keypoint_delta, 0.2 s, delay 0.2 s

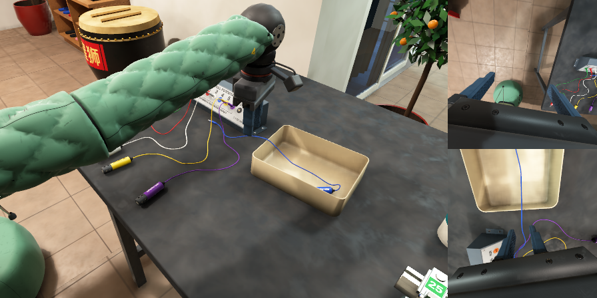R 67 382 553, 0 100 0, -48 -1 -88, 29. L -288 147 1039, 0 100 0, 60 0 -80, 110. Camera 455, 1 63 78, 100 -1 0

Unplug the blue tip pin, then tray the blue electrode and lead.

R499548501501501500501501500 L500500500500499500500500500
